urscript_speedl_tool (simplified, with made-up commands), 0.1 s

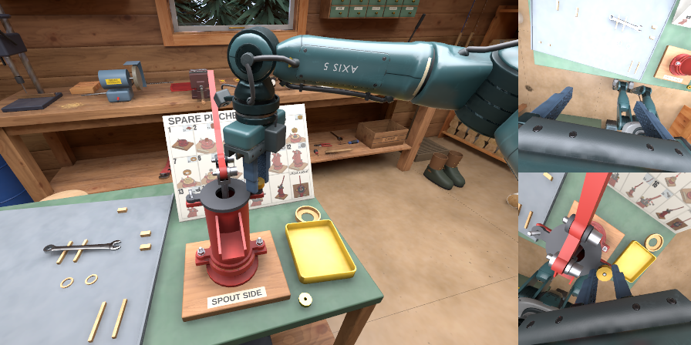R -3 257 348, 1 100 0, 54 -1 84, 26. L -443 109 145, 0 100 0, 98 0 20, 110. Base. Head -11 34. Camera 506, 0 57 82, 100 0 0

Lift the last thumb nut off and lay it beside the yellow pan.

right: speedl(in_tool([-0.002, -0.004, -0.001, -0.04, 0.00, -2.02]), a=5)
right: rq_move(205)
left: speedl(in_tool([0.000, 0.000, 0.000, 0.00, 0.00, 0.00]), a=5)
left: rq_move(0)
set_base([0.000, 0.000, 0.00])
set_head([0.00, 0.00])
